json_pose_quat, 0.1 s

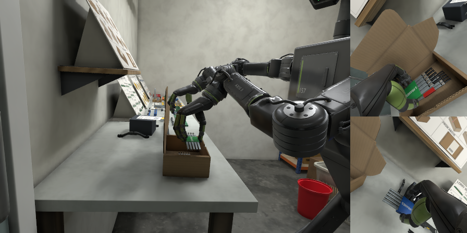R 513 -289 979, 21 0 -98, 98 0 21, 39, tips 14 13 124, 21 66 126, 4 67 126, -12 64 120, -27 62 109. L 499 6 946, 4 10 -99, -100 9 -3, 38, tips 15 -7 124, 22 -61 126, 4 -60 125, -12 -57 122, -28 -55 109. Base. Camera 592 681 1144, -7 -98 -19, -100 6 5
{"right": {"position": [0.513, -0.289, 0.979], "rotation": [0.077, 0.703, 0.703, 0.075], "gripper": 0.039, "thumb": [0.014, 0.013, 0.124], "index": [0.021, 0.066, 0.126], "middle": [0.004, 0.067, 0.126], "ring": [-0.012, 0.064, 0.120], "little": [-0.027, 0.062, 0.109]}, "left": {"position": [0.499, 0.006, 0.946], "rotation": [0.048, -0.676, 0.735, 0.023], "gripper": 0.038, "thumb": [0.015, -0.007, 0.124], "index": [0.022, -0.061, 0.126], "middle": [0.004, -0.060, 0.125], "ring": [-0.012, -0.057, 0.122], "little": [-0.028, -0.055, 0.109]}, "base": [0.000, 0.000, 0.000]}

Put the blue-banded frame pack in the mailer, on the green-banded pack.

{"right": {"rotation": [0.078, 0.703, 0.703, 0.075], "gripper": 0.024, "thumb": [0.015, 0.037, 0.120], "index": [0.021, 0.054, 0.122], "middle": [0.005, 0.060, 0.123], "ring": [-0.012, 0.064, 0.121]}, "left": {"position": [0.506, 0.000, 0.916], "rotation": [0.053, -0.688, 0.723, 0.026], "gripper": 0.024, "thumb": [0.017, -0.034, 0.121], "index": [0.021, -0.047, 0.120], "middle": [0.005, -0.051, 0.121]}}
